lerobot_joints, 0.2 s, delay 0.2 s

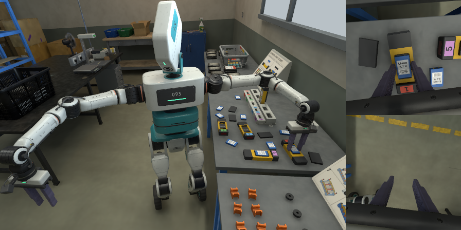R joints 109 64 -119 51 -76 86 -1, 479 -612 920, 0 0 -100, -26 -96 0, 51. L joints 71 91 -78 85 -89 83 -16, 362 598 856, 0 0 -100, -19 -98 0, 42. Torso joints 327. Base. Camera 1026 -138 1595, -84 11 -53, 16 98 -6
{"right_j1.pos": 109.5, "right_j2.pos": 64.0, "right_j3.pos": -119.3, "right_j4.pos": 50.8, "right_j5.pos": -76.0, "right_j6.pos": 86.4, "right_j7.pos": -0.5, "right_grip.pos": 40, "left_j1.pos": 71.3, "left_j2.pos": 90.6, "left_j3.pos": -78.1, "left_j4.pos": 85.3, "left_j5.pos": -89.3, "left_j6.pos": 83.1, "left_j7.pos": -16.5, "left_grip.pos": 33, "t1.pos": 327.1, "forward.pos": 0.0, "left.pos": 0.0, "turn_left.pos": 0.0}

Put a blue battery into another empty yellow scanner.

{"right_j1.pos": 109.5, "right_j2.pos": 64.0, "right_j3.pos": -119.3, "right_j4.pos": 50.8, "right_j5.pos": -76.0, "right_j6.pos": 86.4, "right_j7.pos": -0.5, "right_grip.pos": 40, "left_j1.pos": 71.7, "left_j2.pos": 90.6, "left_j3.pos": -77.5, "left_j4.pos": 85.6, "left_j5.pos": -89.4, "left_j6.pos": 84.2, "left_j7.pos": -16.2, "left_grip.pos": 40, "t1.pos": 327.0, "forward.pos": -0.1, "left.pos": 0.0, "turn_left.pos": 0.0}
